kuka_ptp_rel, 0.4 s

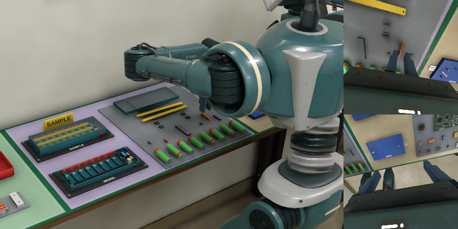R joints 101 82 -87 131 -79 100 -129, 313 -322 221, -1 -1 -100, -1 -100 1, 110. L joints 78 12 -96 97 -103 83 85, 389 -23 44, 0 0 -100, -2 -100 0, 18. Torso joints 390. Base. Camera -739 1025 934, 67 -54 -52, -60 -80 5

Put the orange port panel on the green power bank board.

L: PTP_REL {A1 -0.62, A2 -0.21, A3 -0.42, A4 -0.54, A5 -0.60, A6 -0.45, A7 0.36}
L: GRIP(11.5)
